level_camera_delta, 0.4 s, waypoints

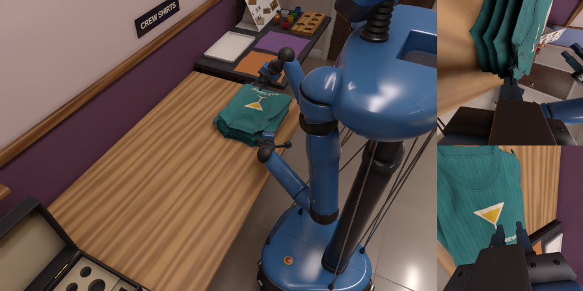R 163 939 1360, -48 85 23, -75 -53 40, 26. L 200 1063 1137, 18 37 91, 7 -93 37, 3. Base. Camera 1144, -2 70 71, 100 3 0

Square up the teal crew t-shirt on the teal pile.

R500500500 L490500504500503500498 B500500500
